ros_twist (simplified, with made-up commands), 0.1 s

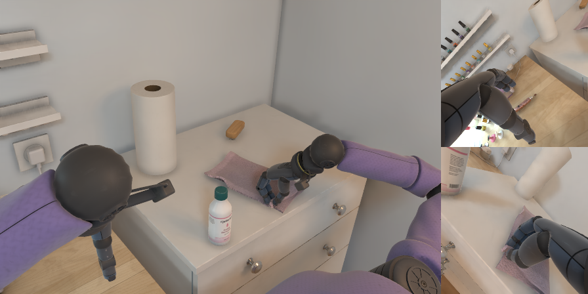R 544 -329 19, 2 1 -100, 98 19 2, 2, tips 17 33 105, 26 50 106, 7 50 106. L 457 150 224, 0 -1 -100, -100 0 0, 83, tips 17 11 104, 26 -92 107, 7 -92 107. Camera 54 277 628, 64 -56 -52, -64 -77 4

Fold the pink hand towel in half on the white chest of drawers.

right_twist: {linear: {x: -0.013, y: -0.005, z: 0.020}, angular: {x: 0.00, y: 0.00, z: 0.00}}
right_gripper: {position: 0.001}
right_thumb: {thumb_x: 0.000, thumb_y: 0.000, thumb_z: 0.000}
right_index: {index_x: 0.000, index_y: 0.000, index_z: 0.000}
right_middle: {middle_x: 0.000, middle_y: 0.000, middle_z: 0.000}
left_twist: {linear: {x: 0.000, y: 0.000, z: 0.000}, angular: {x: 0.00, y: 0.00, z: 0.00}}
left_gripper: {position: 0.083}
left_thumb: {thumb_x: 0.000, thumb_y: 0.000, thumb_z: 0.000}
left_index: {index_x: 0.000, index_y: 0.000, index_z: 0.000}
left_middle: {middle_x: 0.000, middle_y: 0.000, middle_z: 0.000}
